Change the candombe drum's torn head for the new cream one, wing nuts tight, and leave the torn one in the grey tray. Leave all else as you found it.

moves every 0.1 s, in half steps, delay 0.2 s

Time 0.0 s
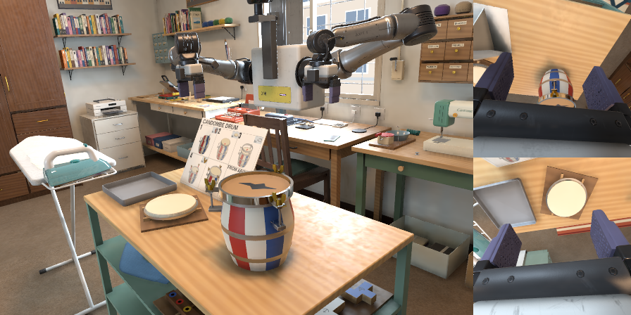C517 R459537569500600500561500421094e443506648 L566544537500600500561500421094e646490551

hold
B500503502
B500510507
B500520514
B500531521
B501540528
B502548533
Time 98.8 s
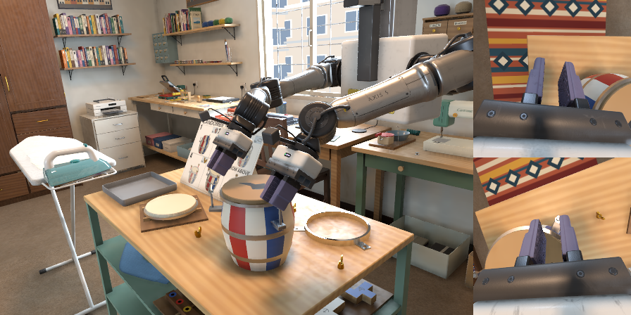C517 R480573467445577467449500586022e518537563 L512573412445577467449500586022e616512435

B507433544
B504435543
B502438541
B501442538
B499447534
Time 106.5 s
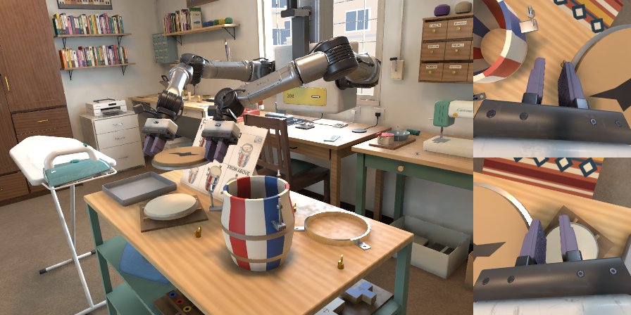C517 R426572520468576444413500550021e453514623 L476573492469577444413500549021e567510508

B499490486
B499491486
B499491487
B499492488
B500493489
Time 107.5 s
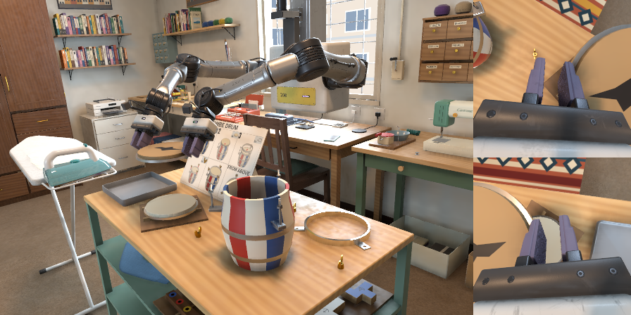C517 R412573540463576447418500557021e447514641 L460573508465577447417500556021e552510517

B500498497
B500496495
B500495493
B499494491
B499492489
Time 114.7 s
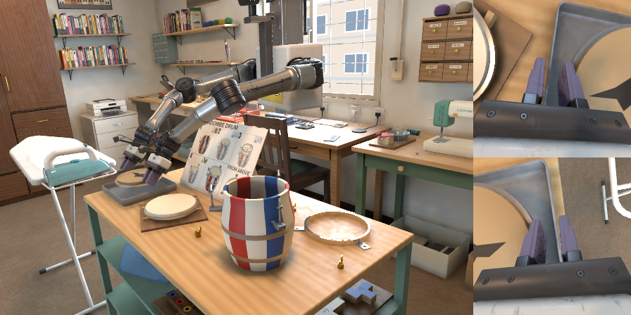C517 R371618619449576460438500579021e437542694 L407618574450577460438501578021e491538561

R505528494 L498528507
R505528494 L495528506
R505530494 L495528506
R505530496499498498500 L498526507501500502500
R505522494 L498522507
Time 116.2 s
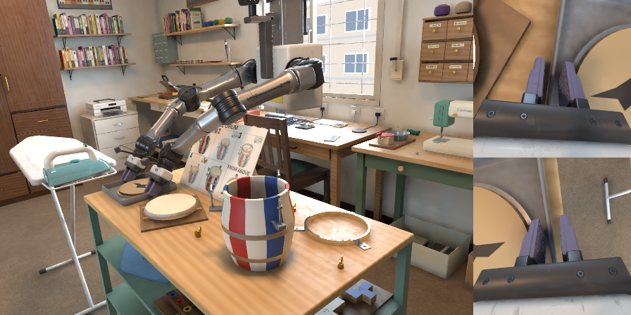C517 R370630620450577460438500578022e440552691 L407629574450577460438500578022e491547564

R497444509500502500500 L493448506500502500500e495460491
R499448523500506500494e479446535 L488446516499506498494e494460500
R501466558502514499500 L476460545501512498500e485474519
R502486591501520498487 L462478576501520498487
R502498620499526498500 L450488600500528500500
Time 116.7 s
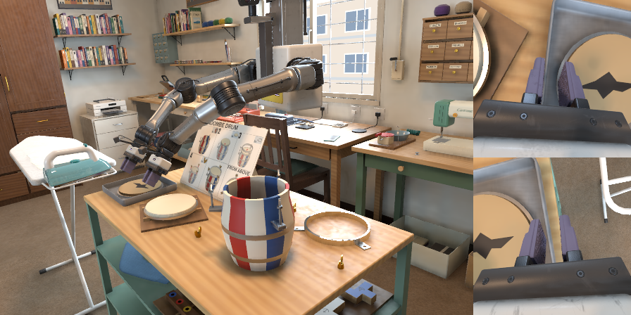C517 R370618623448577462440500580022e436543697 L405618576449577462440500580021e491539562

R503498629500530500497 L445490610500532500500
R502498618500528500500e501488594 L449492601500528500500
R502500599500524500495e506488575 L456492584501524502492
R500500571500518500500 L468494560501518502500
R501502546500512500500 L480498537501512502500
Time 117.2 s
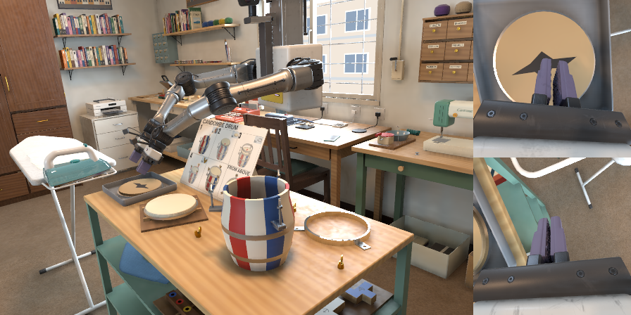C517 R370617658440577477464500593000e434536726 L391614605441577477464500593000e483541582

R500502521 L491500517
hold
hold
hold
B500501501
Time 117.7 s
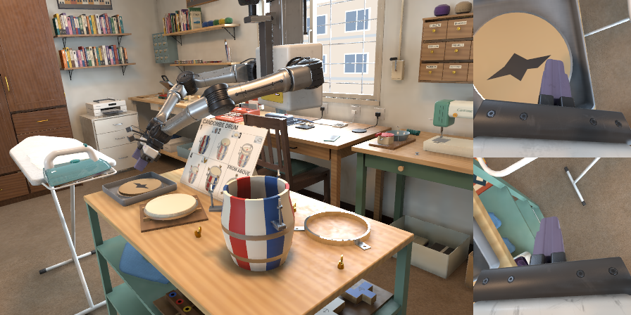C517 R370617664439577480469500595000e435536731 L388614610439577481469500595000e482543586

B498507507
B495519519
B492532532
B489544544
B488553552
B490558556
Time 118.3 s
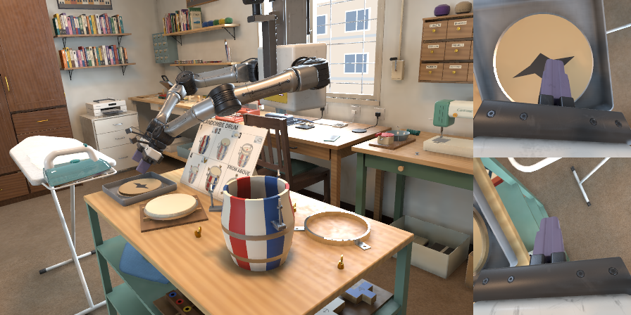C517 R375617649440577477464500593000e436536718 L395614596440577478464499593000e491543576

R502500499 B492559557
B495555554
B498549548
B500539539
B501527527
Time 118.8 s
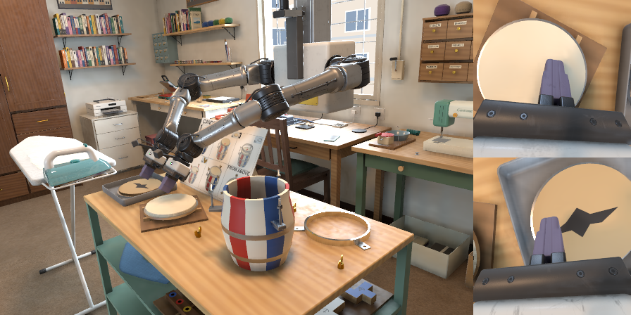C517 R405617578447577464444501583000e448536656 L436614531447577464444500583000e536543532

B501514514
hold
hold
hold
hold
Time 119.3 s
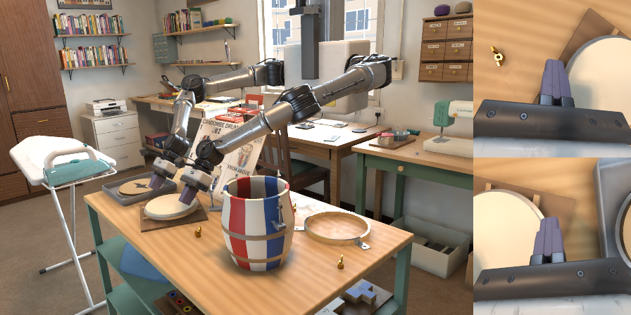C517 R415617557450577460438500579000e452536643 L450614513449577461438500579000e546543523

hold
hold
hold
R499520502 L499524502
R499538504 L497548503
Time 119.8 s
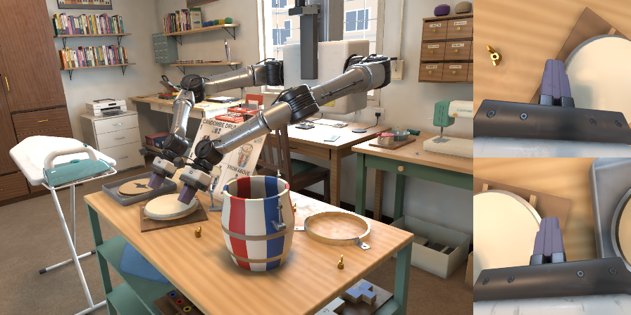C517 R414617558450577460438500579000e452536643 L449614514450577461438500579000e546543524

R503544503 L499556504
R502534499 L499546504
R504520493 L495528506
R505506490 L490510509
R509500489 L489502512
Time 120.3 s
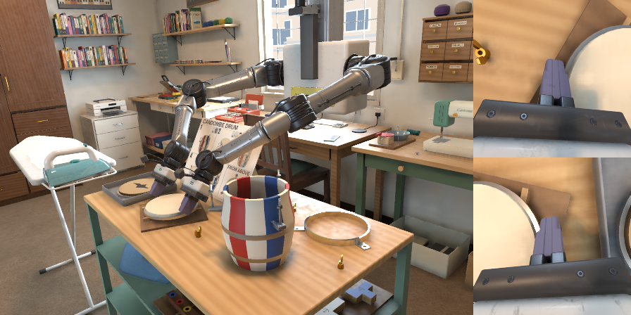C517 R415625558450577460438500579000e453542642 L449625515450577461438500579000e545551529

R508498491 L491500511
R507500494
hold
hold
R509474489e497478497 L501474504
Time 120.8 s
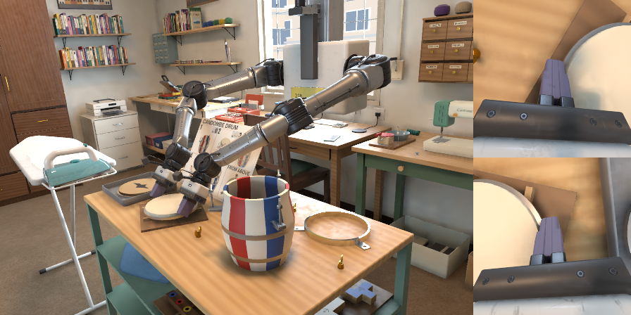C517 R416626557449577461439500579000e453543640 L447626516450577460438500579000e543554534

R516448483e494462500 L508448498
R527428463498498499500e496452493 L521428479501500502500
R541422448498496499500 L537422464502498501500
R553418438499494498500 L550418456502496501500e540418424
R554420436499494498500 L553420455502496499500e548422429
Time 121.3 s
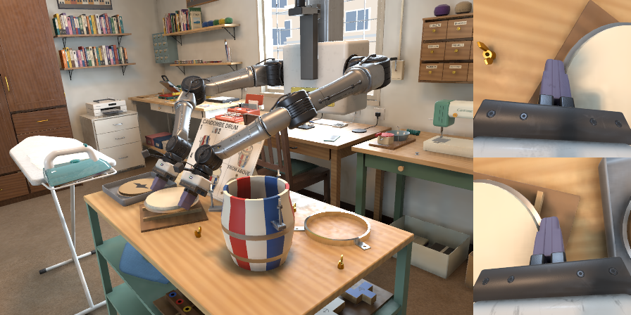C517 R419614553449577461438499579000e452534639 L451614512450576459437501578000e548541520

R552418437498494499500e505476482 L551418456502496499500e552430437
R552418437498492499500e503498491 L551420454502496501500e556436442
R555420438e515440454 L551420454502496501500e560436449
R556420435499494498500e522422441 L553420453502496499500e558438456
R553412434498494499500e522438454 L550416452502496501500
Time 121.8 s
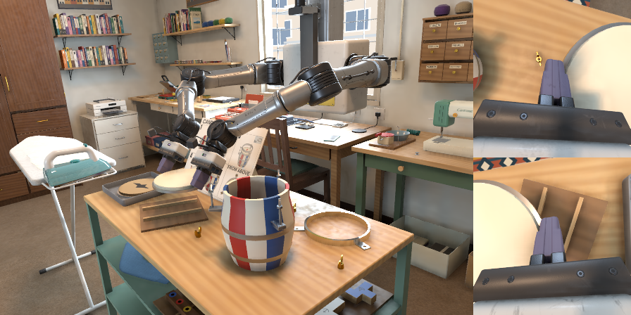C517 R432593537452577458434500576000e454524630 L466593498452576457434501575000e563522503

R557422437498494499500 L553422453502496501500
R562428434499494498500 L559430451502496501500
R564438427499492498500 L563438444502496501500
R570450419498492499500 L569450436502496501500
R575464415498494499500e547486428 L572466433502494499500
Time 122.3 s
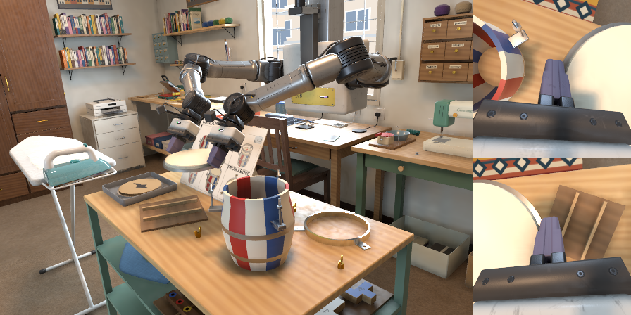C517 R445574523453577457432499573000e459513620 L480574485454577455431501572000e577510494

R577482415498494499500e554494421 L576484432502494499500
R579494414498494499500 L575494430502496501500
R581504413499494498500 L575504430502496501500
R581510413499494498500 L575510430501496502500e570504483
R579510414498494499500 L575512430501496502500
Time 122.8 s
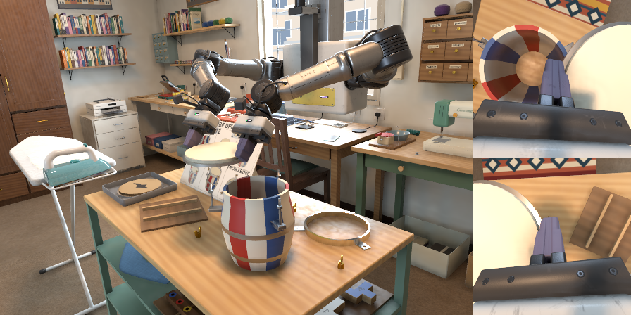C517 R463566501455577454428500569000e472511601 L500566465457577453427501568000e599506486

R578512418498494499500 L572512433502496501500
R567520430498494501500 L561520444
R553530447 L544530460500498500500
R531536470498496499500 L522536481
R515534487 L503534497
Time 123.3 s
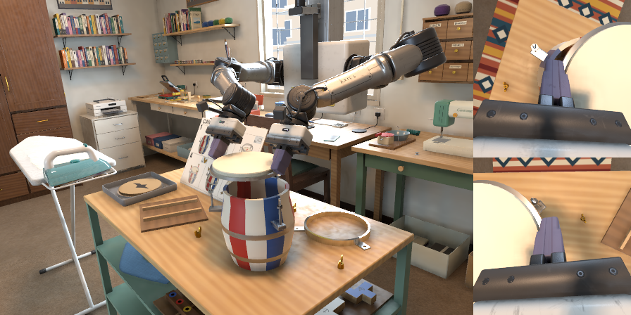C517 R483571478458577453425499566000e495522580 L522571445459577451424500565000e618510482

R507520496 L495520504
hold
hold
hold
hold
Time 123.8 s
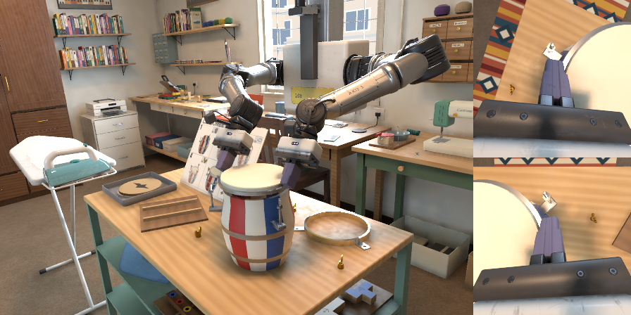C517 R485576476458577452424499565000e497525578 L524577443459577451424501565000e618513482

R506502500494500502500 L497502509497500505500
R509506503490500507500 L500504513493500511500
R510508505488498508500 L500506515491502511500
R511506503490498507500 L500506513492502509500
R508506498493500504500 L496506507496502507500e502502499
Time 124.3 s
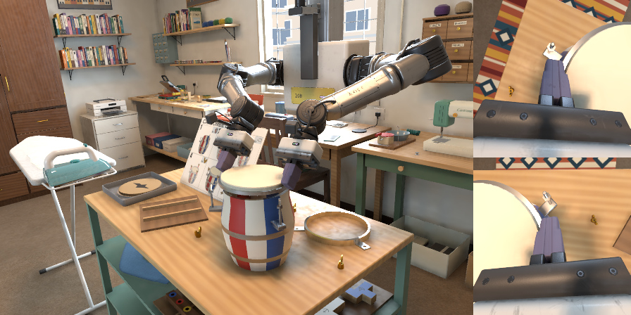C517 R485577477455573449424499565000e495524580 L525578444457573447423501564000e620515481

R507506496 L495508506
R507506496498498499500
R505506496 L495504504
R505504494 L492502502
R502500493 L492500500
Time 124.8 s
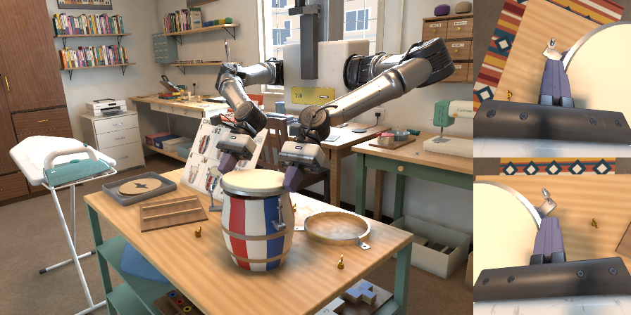C517 R486579477453570446424499565000e494525580 L525580444454570445424500565000e620515481

R502500491 L490500501
R502502493 L490502503
R505504494501498496500 L493504504504500499500
R505508494503498495500 L493504504506500498500
R505510494505500494500 L493506504507502496500
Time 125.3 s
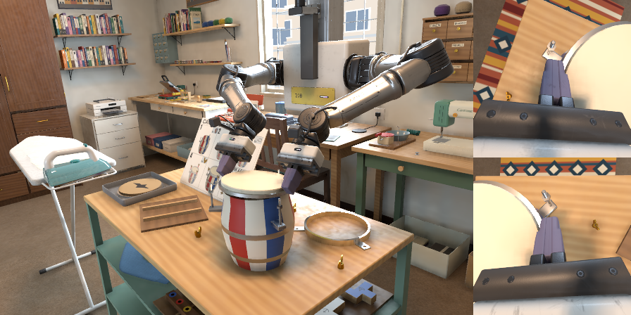C517 R485580477453570446424499565000e495526579 L524581443454570445424500565000e619516481

R505512496506500492500 L493510504507502496500
R505512496504498493500 L493512506507502496500
R508512498505498494500 L495514506508500498500
R508512498503500495500 L495514506506500498500
R508512498501500496500 L495510506504502499500
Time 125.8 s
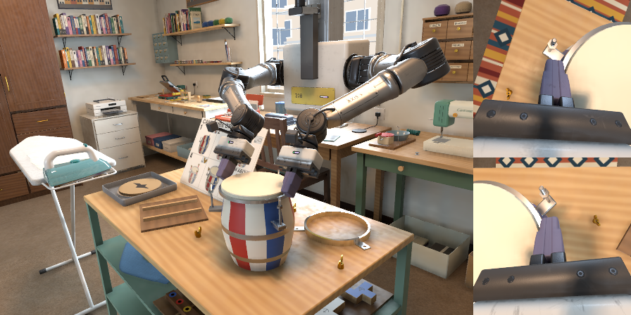C517 R485583476457575450424500565000e497529578 L524583443458575450424501565000e616515481

L496504507
L496504507
hold
hold
R502502501 L499504504
R499502504 L504504499e508514498
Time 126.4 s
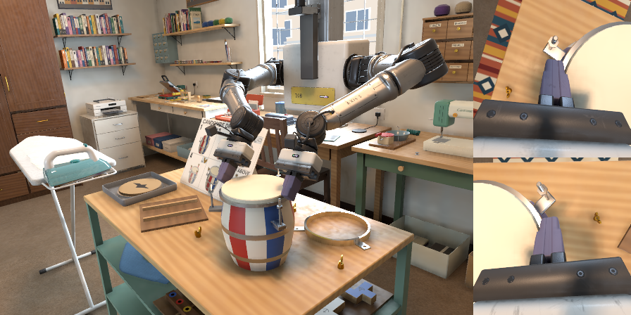C517 R485585476458576451424500565000e498530578 L524585443459577451424501565000e616516481

R496500507 L508504498e512520497
R493496506 L509500495e514514498
R494478502 L503478497e508494500
R497458503502498499500 L500458500500498500500
R500442508507492502500 L500444508505494503500
